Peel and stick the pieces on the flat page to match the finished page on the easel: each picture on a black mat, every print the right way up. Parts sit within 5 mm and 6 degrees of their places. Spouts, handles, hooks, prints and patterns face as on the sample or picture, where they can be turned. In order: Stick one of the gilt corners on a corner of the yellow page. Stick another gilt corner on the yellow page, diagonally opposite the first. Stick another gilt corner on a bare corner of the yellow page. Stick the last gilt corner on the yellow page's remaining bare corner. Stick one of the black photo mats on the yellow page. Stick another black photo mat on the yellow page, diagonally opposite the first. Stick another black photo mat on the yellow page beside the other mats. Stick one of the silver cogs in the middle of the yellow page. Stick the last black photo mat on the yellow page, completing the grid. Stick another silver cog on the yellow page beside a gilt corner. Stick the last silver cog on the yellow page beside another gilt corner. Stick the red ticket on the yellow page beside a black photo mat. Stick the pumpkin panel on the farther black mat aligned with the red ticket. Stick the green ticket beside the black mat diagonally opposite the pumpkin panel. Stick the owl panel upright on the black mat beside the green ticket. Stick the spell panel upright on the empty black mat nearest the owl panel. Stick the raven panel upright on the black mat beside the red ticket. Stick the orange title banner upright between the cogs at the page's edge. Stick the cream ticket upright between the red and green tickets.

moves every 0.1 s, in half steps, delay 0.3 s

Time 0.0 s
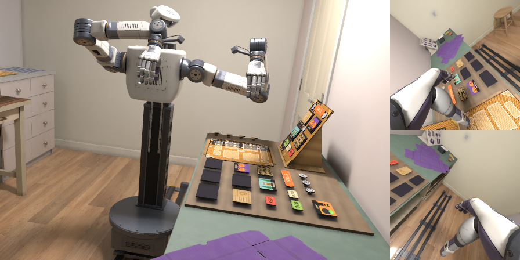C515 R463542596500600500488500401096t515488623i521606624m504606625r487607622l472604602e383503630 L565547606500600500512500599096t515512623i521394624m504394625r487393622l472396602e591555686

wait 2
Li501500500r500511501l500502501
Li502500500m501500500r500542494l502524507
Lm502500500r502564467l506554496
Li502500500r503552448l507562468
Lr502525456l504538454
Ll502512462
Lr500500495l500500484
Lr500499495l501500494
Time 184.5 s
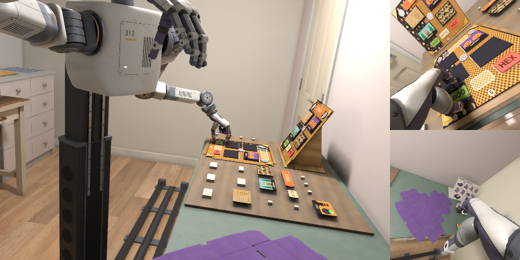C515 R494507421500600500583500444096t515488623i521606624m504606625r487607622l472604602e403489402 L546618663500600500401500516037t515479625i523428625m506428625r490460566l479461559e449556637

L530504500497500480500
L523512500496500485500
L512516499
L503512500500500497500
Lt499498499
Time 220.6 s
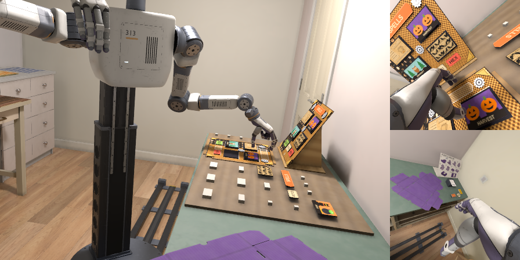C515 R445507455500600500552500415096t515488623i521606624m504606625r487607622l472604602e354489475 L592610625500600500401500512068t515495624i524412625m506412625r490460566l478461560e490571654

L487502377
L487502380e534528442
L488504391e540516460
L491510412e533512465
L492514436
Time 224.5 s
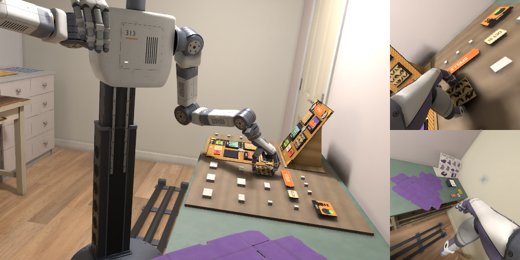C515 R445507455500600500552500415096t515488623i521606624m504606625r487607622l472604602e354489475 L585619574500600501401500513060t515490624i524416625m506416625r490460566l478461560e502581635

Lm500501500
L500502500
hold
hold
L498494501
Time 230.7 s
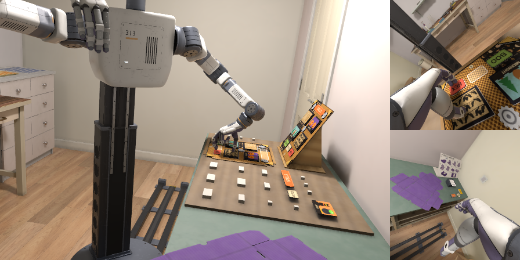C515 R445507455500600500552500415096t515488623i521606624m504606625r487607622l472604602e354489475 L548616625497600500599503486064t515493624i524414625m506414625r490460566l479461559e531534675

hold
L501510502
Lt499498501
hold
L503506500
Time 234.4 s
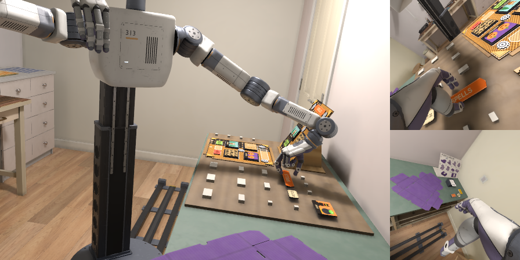C515 R445507455500600500552500415096t515488623i521606624m504606625r487607622l472604602e354489475 L606613560500600500599500487041t515481625i523425625m506426625r490460566l478461560e569544600

L500524500
L499520498
L500512500
L500506500
hold
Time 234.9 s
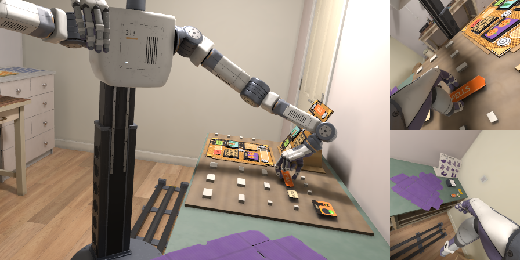C515 R445507454500600500552500415096t515488623i521606624m504606625r487607622l472604602e354489475 L606618559499600500599501488037t515479625i523427625m506427625r490460566l478461560e568544596

hold
Lt500499500
Lt500497499i500501500m500501500r500500499l501500499
Lt500498500i500503500m500502500r499500500l501500500
Lt500497500i500501500m500501500r500500499l500500499
Lt500498500r500500499l500500499
Lt500497500i500501500m500501500r500499498l500500498
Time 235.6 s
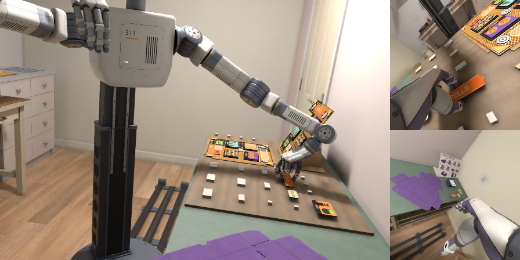C515 R445507455500600500552500415096t515488623i521606624m504606625r487607622l472604602e354489475 L606619559499600500599501488034t516477624i523428625m506428625r490460566l479461559e568545595

Lt499500500i500501500r500500501l500500501
L504500499
L509500498
hold
L504498499
hold
Li500502500m500503500
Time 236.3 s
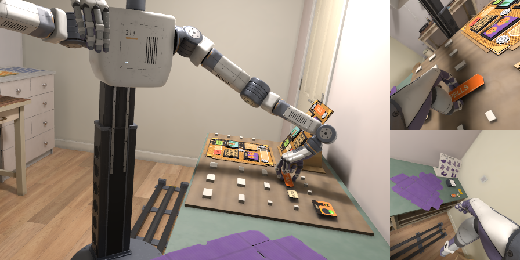C515 R445507455500600500552500415096t515488623i521606624m504606625r487607622l472604602e354489475 L606619559499600500599501488033t515476625i524429626m506428625r490460566l478461560e568544593

Lm500501500
L500500500t500497500i500501500
Lt501496500m500501500r500500498l501500498
Li500501500
Li500502499m500502499r500500498
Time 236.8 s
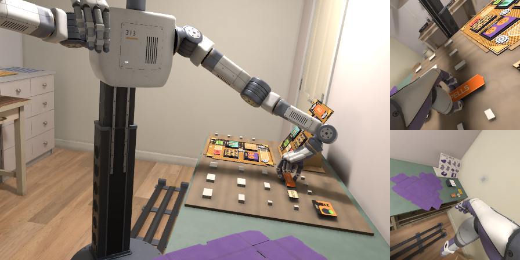C515 R445507455500600500552500415096t515488623i521606624m504606625r487607622l472604602e354489475 L607619559499600500599501488032t515477625i524430626m506430625r490460566l478461560e568544593

Lt500497499r500499498l500500499
Ll500500499
Li500502500m500501500
hold
L498494501500498500500
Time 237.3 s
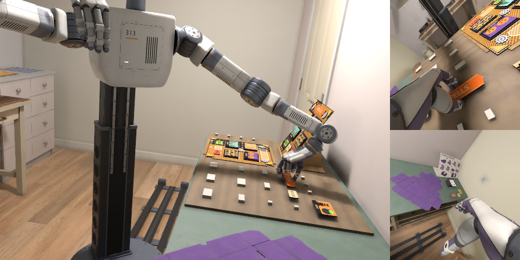C515 R445507455500600500552500415096t515488623i521606624m504606625r487607622l472604602e354489475 L607619559499600500599501488030t515475625i524431625m506431625r490459563l479461558e568544592

L498486504500496500500
L491476512500488500500
L483470520500480500500
L469468536500466500500
L461470545499456498500
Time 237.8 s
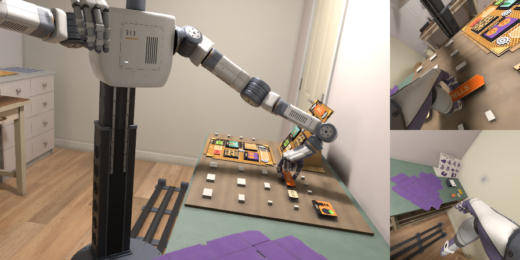C515 R445507454500600500552500415096t515488623i521606624m504606625r487607622l472604602e354489475 L606617560499600500599501490030t515475624i524431625m506430625r490459563l479461557e568544595

L454480555499444498500
L449490559500438500500e478472647
L452496559498438501500e478456637
L457498553498444501500e478448617
L462500549498446501500
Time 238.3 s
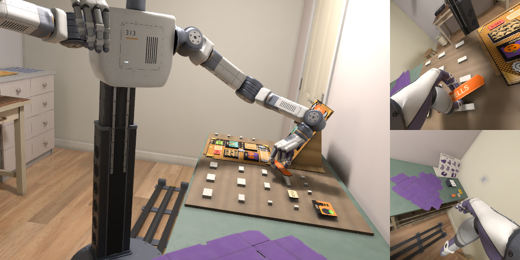C515 R445507455500600500552500415096t515488623i521606624m504606625r487607622l472604602e354489475 L598611569501600500597499524030t515475624i524431625m506430625r490459563l479461557e567546621

L465502547498448501500
L467502545498448501500e453476583
L467502550498448501500e430508580
L468502557501440502500e410518586
L471500565500432500500
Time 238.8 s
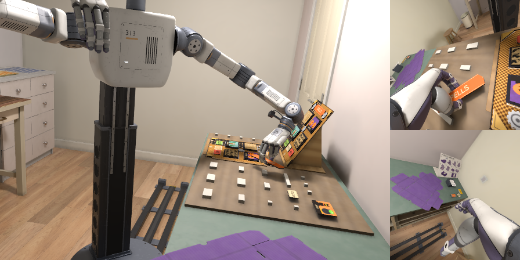C515 R445507455500600500552500415096t515488623i521606624m504606625r487607622l472604602e354489475 L588610582500600500576500565030t515475624i524431625m506430625r490459563l479461557e561534649

L476500568500426500500
L482500569500426500500e373534564
L488500567500426500500e362558540
L494502565500426500500e358572518
L500502563500426500500e379552509
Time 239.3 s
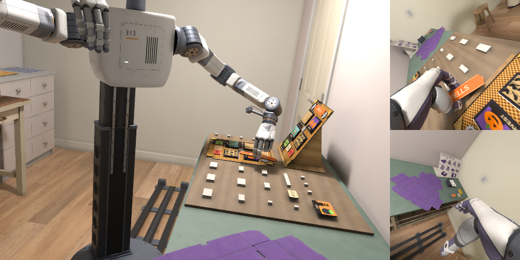C515 R445507455500600500552500415096t515488623i521606624m504606625r487607622l472604602e354489475 L581610596500600499531500595030t515475624i524431625m506430625r490459563l479461557e540536669

L509502561501426502500e394544500
L516500561503426500500e409540489
L522500559500426500500e422536484
L528500559500426500500e438526484
L532502559500426500500e454526482
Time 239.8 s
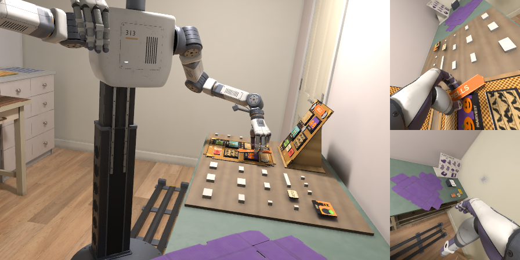C515 R445507455500600500552500415096t515488623i521606624m504606625r487607622l472604602e354489475 L581610612500600500470500595030t515475624i524431625m506430625r490459563l479461557e509548675

L538500557502426499500e466532475
L542500556502426499500e476538468
L543502553500430500500e487542462
L541504547500436500500e496542458
L535514539501448502500e503540458
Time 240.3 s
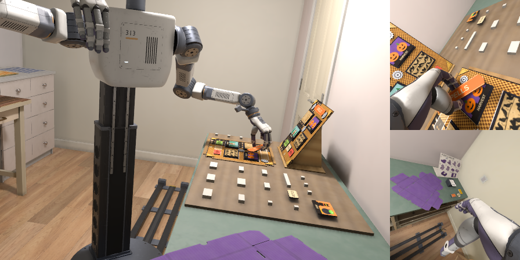C515 R445507455500600500552500415096t515488623i521606624m504606625r487607622l472604602e354489475 L589610626500600500420500559030t515475624i524431625m506430625r490459563l479461557e495556670

L529522531503460500500e505536461
L519534521500472500500e504528469
L511536512500482500500e502520476
L505530506e501512484
L501522502
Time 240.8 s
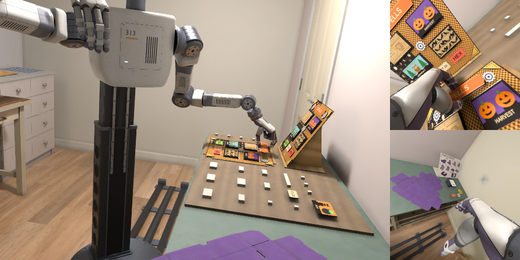C515 R445507455500600500552500415096t515488623i521606624m504606625r487607622l472604602e354489475 L597613636500600500402500518030t515475624i524431625m506430625r490459563l479461557e494566661

L500512500
hold
hold
hold
hold
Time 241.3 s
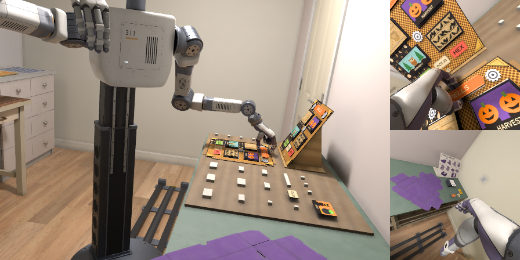C515 R445507455500600500552500415096t515488623i521606624m504606625r487607622l472604602e354489475 L598619637500600500401500512030t515475624i524431625m506430625r490459563l479461557e494569657

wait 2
L500502500
L500504500t500498500i500501500
Lt500499500m500501500
Lt500501500i500499500m500499500
Lt500503500i500497500m500497500
Lm500497500
hold
Lr500500502l500500501
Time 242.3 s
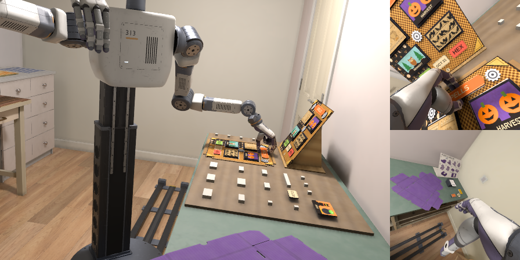C515 R445507455500600500552500415096t515488623i521606624m504606625r487607622l472604602e354489475 L598619637500600500401500513031t515476625i524430625m506430625r490459563l479461557e494569657

Ll500500502
hold
L500494500r500500502
L503488500502500499500r500501501
L513486500501500494500
L523490500499502488500
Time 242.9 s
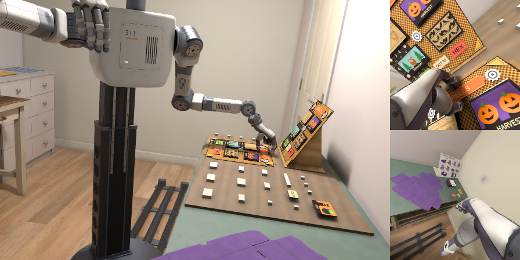C515 R445507455500600500552500415096t515488623i521606624m504606625r487607622l472604602e354489475 L598619637500600500401500512036t515478625i524428625m506427625r490459565l478461559e494569657

L532494499498502484500
L533500500498500484500
L524510499499500488500
L513516500
hold
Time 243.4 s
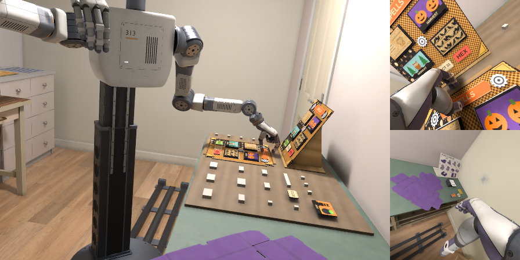C515 R445507455500600500552500415096t515488623i521606624m504606625r487607622l472604602e354489475 L603617637508600499401508513036t515478625i524428625m506427625r490460566l479461559e495569657

hold
hold
hold
L502510516
L505508534
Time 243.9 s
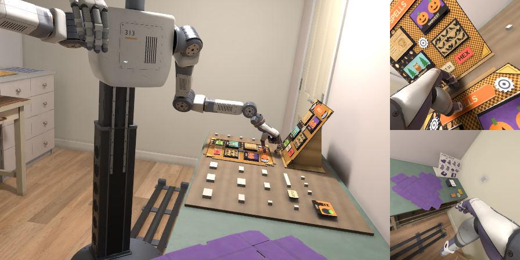C515 R445507454500600500552500415096t515488623i521606624m504606625r487607622l472604602e354489475 L605618637511599499402511513037t515479625i524428625m506427625r490460566l479461559e496570656

L508508557
L508508570
L506508571
L504508555t496502500
L500508523t495502500
